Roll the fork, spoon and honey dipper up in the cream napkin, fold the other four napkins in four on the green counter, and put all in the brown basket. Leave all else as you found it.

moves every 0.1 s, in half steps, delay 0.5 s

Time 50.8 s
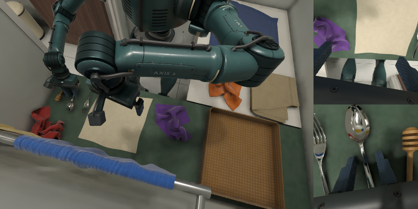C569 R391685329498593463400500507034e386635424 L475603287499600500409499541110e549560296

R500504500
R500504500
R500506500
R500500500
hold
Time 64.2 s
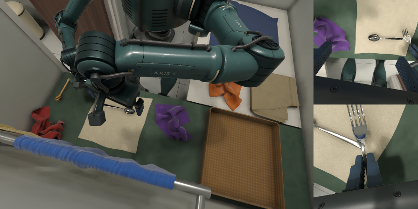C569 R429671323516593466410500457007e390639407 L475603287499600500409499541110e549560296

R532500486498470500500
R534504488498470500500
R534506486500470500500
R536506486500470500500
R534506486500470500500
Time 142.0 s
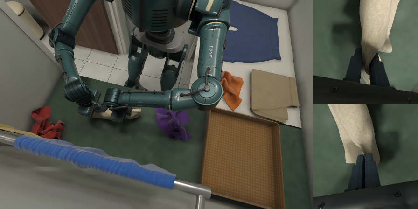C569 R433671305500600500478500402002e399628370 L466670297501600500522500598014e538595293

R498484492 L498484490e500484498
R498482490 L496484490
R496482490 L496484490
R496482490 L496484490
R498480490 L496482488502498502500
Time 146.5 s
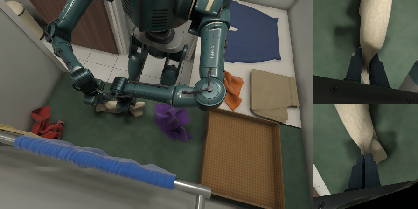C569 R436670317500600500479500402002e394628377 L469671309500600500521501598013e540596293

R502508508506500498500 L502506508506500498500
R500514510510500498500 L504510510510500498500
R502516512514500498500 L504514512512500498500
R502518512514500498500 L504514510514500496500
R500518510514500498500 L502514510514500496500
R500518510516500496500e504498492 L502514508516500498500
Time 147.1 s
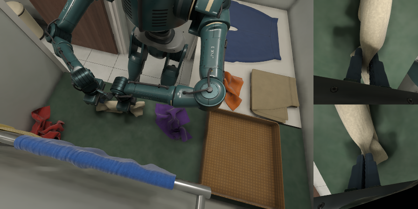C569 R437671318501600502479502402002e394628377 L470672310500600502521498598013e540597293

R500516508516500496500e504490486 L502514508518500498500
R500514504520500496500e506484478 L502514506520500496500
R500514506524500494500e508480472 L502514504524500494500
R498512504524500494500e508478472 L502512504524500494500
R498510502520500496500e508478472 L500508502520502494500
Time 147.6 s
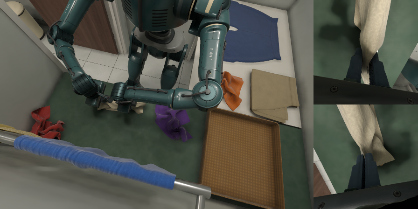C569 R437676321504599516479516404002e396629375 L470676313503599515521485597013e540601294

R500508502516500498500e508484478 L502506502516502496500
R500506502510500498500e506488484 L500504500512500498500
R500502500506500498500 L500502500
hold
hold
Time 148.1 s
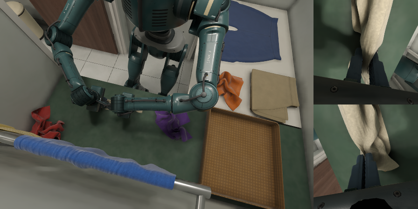C569 R437680322508593535480536409002e398623369 L471679314507594535520465591012e539606295

hold
hold
R498502500
R498504500 L500502500
L500504500
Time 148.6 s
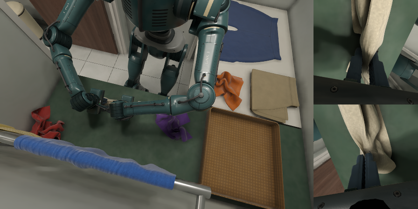C569 R437680322509591540481541411002e399622366 L471680314508591540520460589013e538607296

R500506500 L502506500
R500508500500500502500 L502506500500500498500
R498508500 L500506498
R498508500 L500506500
R500508500 L500508500
R500500500 L500500498
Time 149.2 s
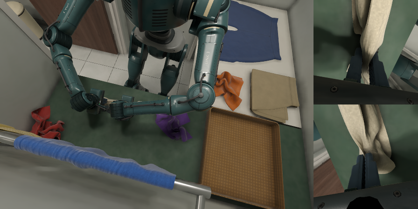C569 R437681322509591540481541411002e399622366 L471681314508592540520460589013e538608296

L500496498
hold
hold
hold
hold
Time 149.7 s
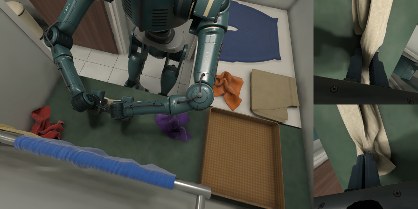C569 R437682322509591540481541411002e399622366 L471682314509591540519459589013e538608296

R500500500500500500520 L500502500500500500521
hold
L500500500
hold
hold
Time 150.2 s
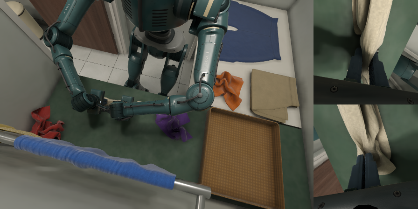C569 R437682322509591540481541411002e399622366 L471681314509591540519459589012e538608296

hold
hold
hold
hold
hold
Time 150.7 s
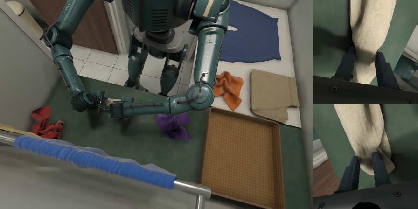C569 R437682322509591540481541411022e399622366 L471681314509591540519459589033e538608296

hold
hold
R500494498 L500496498
R500488496500500500504 L500490498500500500503
R500482494 L498482494
R500478492500498500507e494480492 L498476492500500500503
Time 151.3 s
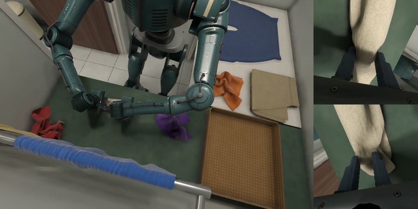C569 R437682322509591540481541411022e399622366 L471681314509591540519459589033e538608296

R498474490e494474488 L498474488
R496474488498500500510e494476490 L498476488500500500505
R494476486494502502500e492480496 L496474484498500500500
R490478482488500502503 L498474482494500500506
R480478480482500504500 L500474478490498502500
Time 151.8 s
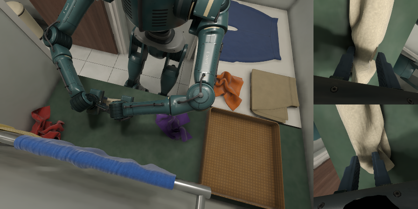C569 R437679321509591540481541411022e399620365 L471679313509591539519460589039e538606295

R472478480480500504504 L500474474488496502506
R464478478478500504500 L502474470486496502500
R454478476476500504503 L504474468486498502507
R446478477476500506500 L504474464486498502500
R442480477478500506503 L504474462488498502505
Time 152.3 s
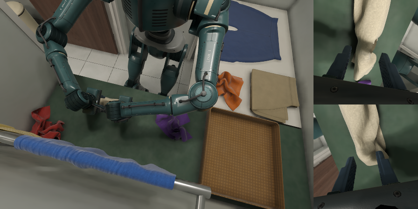C569 R435672317507594534481535408035e396615365 L470672309508593537519462591050e539602294

R442482479480500504500 L506474462488498502500
R446484481482500504500 L506478466490498502500
R460486484486500502500 L506484474492498502500
R472490488490500502500 L504490480494498500500
R484496496 L502494490
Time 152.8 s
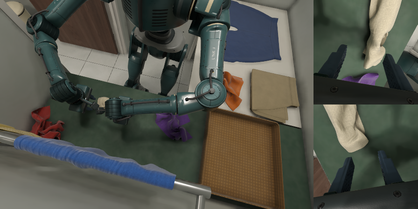C569 R423666311503599513479513403045e388611371 L471664300505597525517475595067e542596293

L500498498500500500503
hold
hold
hold
hold
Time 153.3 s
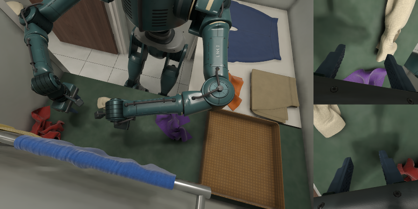C569 R411663306500600500479500402045e384609376 L472660292504598517516482597068e544593292

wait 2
Re506516502
R500500500e514536502
Re520548502
Re522548502
Re524546502
R500502500e526544500
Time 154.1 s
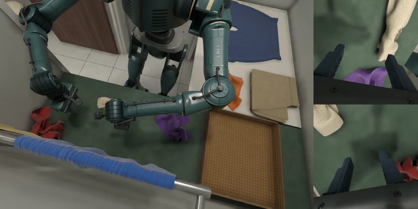C569 R411663306500600500479500402045e384610376 L472659292504598518516482597071e544593292

Re530544500 Le498492500
Re524532500
hold
hold
hold
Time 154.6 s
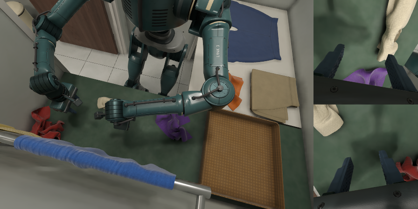C569 R411663306500600500479500402045e390622376 L472659293504598518516482597071e544593292

R504494496494500500500 L502496494494502502500
R510486492488500502503e492494506 L506490486486502504500
R516480488484502504500e492494506 L512482478478502504500
R520476484480502506500 L516478474474502506500
R522476482476500506500 L516478472472502506500
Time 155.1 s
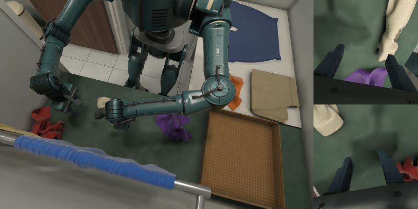C569 R411663306500600500479500402045e393626376 L472659292504598518516482597071e544592292

R522474482476500504504 L516478470470502506500
R520472482476502504500 L516476472470504506500
R520472482476502506500 L516476472470504506500
R522474482476500506500 L518476472470502506500
R522474482476500506503 L516476474472502506500
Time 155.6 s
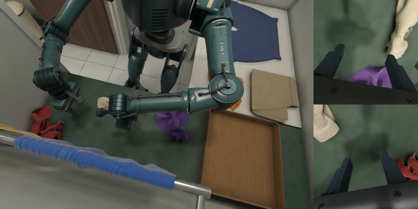C569 R415658303496599486479485403048e392626378 L475655287500600500518500598071e550587291

R520472484476502504500 L516474474472502506500
R520472482476502504500 L518474474470502506500
R518472482476502506500 L520476476470504506500
R520472482476500506503 L520474476470504506500e526482506
R520472484478500506500 L518474478472502506500e524484506
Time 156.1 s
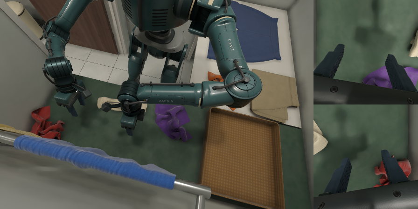C569 R421651298491593464479463410055e392627379 L480649280494596472519529594071e558582292

R518472484476502506500 L518472480472502508500
R516470484476502506500 L520474480470502506500
R518472484476500506503 L520472482470502506500
R518472484474500506500 L520472482472502506500
R518472484472500506500 L520472484472502508500
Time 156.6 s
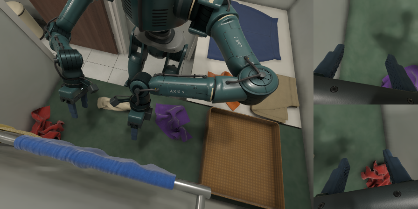C569 R426643293486582444481442421058e393629379 L485642273487584447519555581071e565579293

R518470484470500506500 L520472484470500508500
R518470484470500508500 L522472484470500508500
R516470484472500508500 L522472484470500506500
R516470484470500508503 L522472486470500508500
R516468484470500506500 L522472486472500508500e518504508
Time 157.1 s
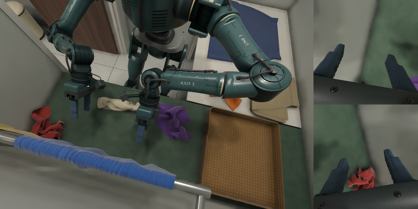C569 R431635289481565427484424437061e394631378 L490634268481565427516576563071e573579295

R516470486472500506500 L522472486472500508500e518504508
R516470486470500508500 L522470486470500508500e518506508
R516472486470500508500 L524472488470500506500
R516470486470500508500 L522470488470500508500
R516468488470500508503 L522470488470500508500
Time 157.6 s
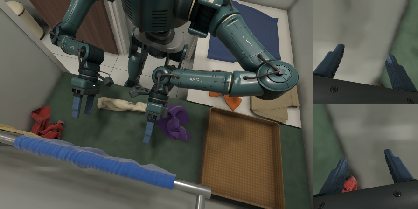C569 R435627285477541412490409460064e397633379 L496626264477541412510591539071e579581297

R516470488470500508500 L524470488470500508500
R514470488472500506500 L524470490472500508500
R514470488472500506500 L524470490472500508500
R516470490470500508500e510508498 L524470490470500508500e522520512
R516470490470500508500e506504498 L526472492470500506500e522522514
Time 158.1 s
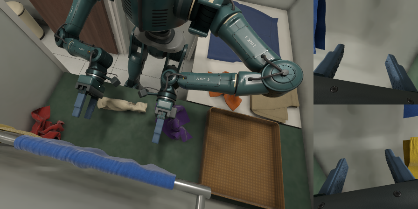C569 R440619281476513404497401487064e400636379 L502618261475513404503599513071e585583300

R514470490472500508503e516506492 L524472494472500506500
R514472492474500506500e516508492 L522472494474500508500
R512478494476500506500 L518478496476500506500e518520512
R508482494482500504500 L516484496482500504500
R506486496488500502500 L512488498488500504500
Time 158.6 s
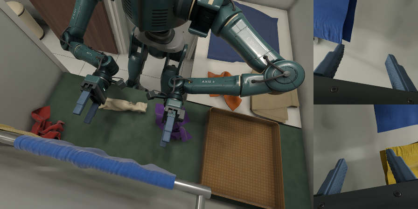C569 R444610278476485404504401515067e404638378 L509610258475485404496599485071e591587303

R502494500494500502500 L504494498494500502500
R500500500
L500500500
hold
R500498500 L500496500502500500497
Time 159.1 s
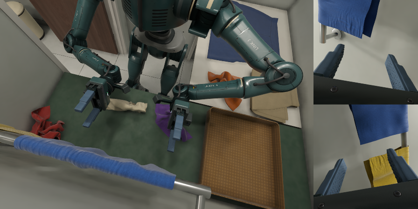C569 R447604275477464410508407535070e407639376 L514604256477463410491593465071e594591306

R500484500506500498500 L498484500506500498500
R500466498514500496495 L496468498512500496497
R500448498520500494500 L496450498520498496500
R502436496526500494496 L494436498526498494497
R504432496530500494500 L492432500530500492500
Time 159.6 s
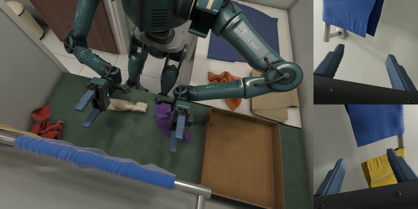C569 R447604275477462410509407536070e407639376 L515604256477463410491593464068e595590306

R504436498530500492497e503446446 L492434500530500492497e514454512
R504440498530500492500 L492440498530500492500e508454510
R502444496530500492497 L494446498530500492497e500458508
R502450496528500492500 L494452498530500494500
R504456498528500492500 L494456498530500494500
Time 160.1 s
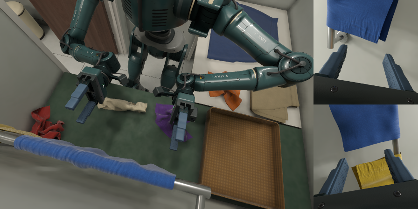C569 R448590275476482405505402517063e408632368 L513590256476482405496598482062e600583309

R502462498530500494500 L494464498530500492500
R502466496530500494496 L492468498530500492497
R502468494530500492500 L492468496530498492500
R500470492528500492500 L492470494530498494500
R498470488528500492500 L492472492530500494500
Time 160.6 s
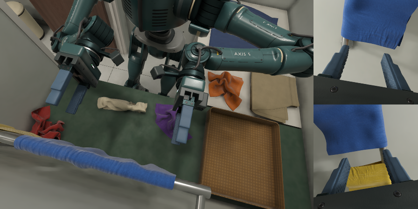C569 R448575274475511404497401490057e411617354 L511575256476511404502599510056e600572311

R498472486530500492500 L492472492530500492497
R498472486530500494500 L490474490528500492500
R498474484528500494496 L488476488528500494500e468464494
R496478480528500492500 L490480486530500494500
R496480478528500492496 L490480486530500492500
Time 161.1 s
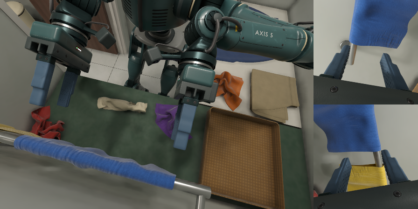C569 R448566272477538410490408463053e418601345 L509566255478538410509592537053e594562310

R496482478528500494500 L490482484528500492500
R494486478528500494500e518422502 L490486484528500492496
R494490478526502494500e514420508 L490490486526500494500
R494492480522502494500e518434512 L490494488522500496500
R496496484516500496500e522450508 L492496490516500496500
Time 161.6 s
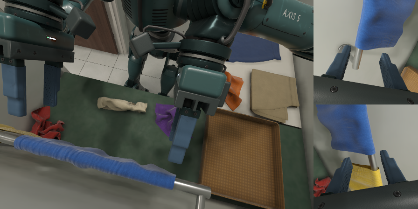C569 R448560267481563425484423439047e426583341 L506560251481563425515577561050e585553308

R496498490510500496500 L496498492510498496500
R498500496506500498500 L498500496506498498500
L498500498502500500500
hold
L502500500
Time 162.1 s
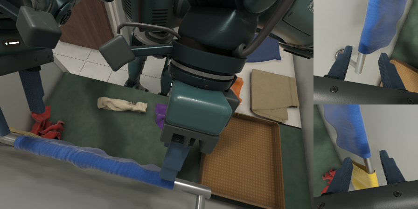C569 R447557261485579441480439423047e432565343 L504557248484579441520561577046e574548305

hold
R498504496 L500504496
R498510494 L498510492
R498516490 L498520488
R496520488 L496524486
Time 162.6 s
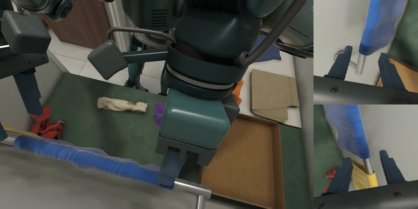C569 R446557261486581443480442421047e433563343 L503557247485581443520559579046e572548305

R498522488 L496526484
R498522488 L496524484
R496522488 L496526484
R496520488 L496526486
R496520488498500500500 L496524486e500504498
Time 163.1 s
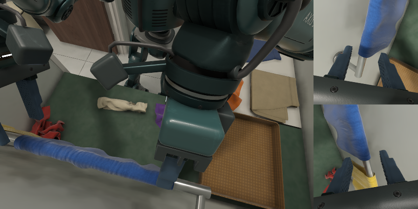C569 R446560259485581443480441421047e433565343 L503561245485581443520559579046e572550304

R498522488 L496524486
R496520488 L496522486
R496516490 L498520488
R498512492 L498514490
R500508496 L498508494
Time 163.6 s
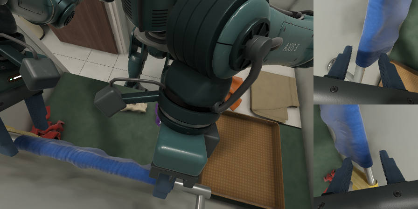C569 R445566256486581443480441422047e433568342 L502567241486581443520559579046e572553302

R500504498
L500502500
hold
hold
hold
